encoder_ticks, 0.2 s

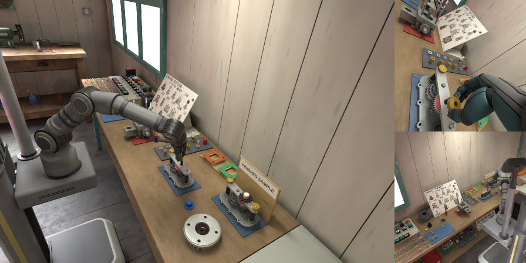R joints 44 38 -2 67 40 75 -96, 484 -273 154, 1 0 -100, 77 64 0, 20, tips 12 22 104, 20 55 105, 6 55 106. Torso joints 461. Base. Camera 109 -932 726, 49 71 -51, 85 -52 8
2546,2476,2026,2814,2500,2904,961,20,12,22,104,20,55,105,6,55,106,461,0,0,2048

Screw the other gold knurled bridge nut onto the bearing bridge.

2545,2475,2026,2815,2500,2903,961,6,13,35,100,19,49,103,5,47,103,461,-2,-38,2049
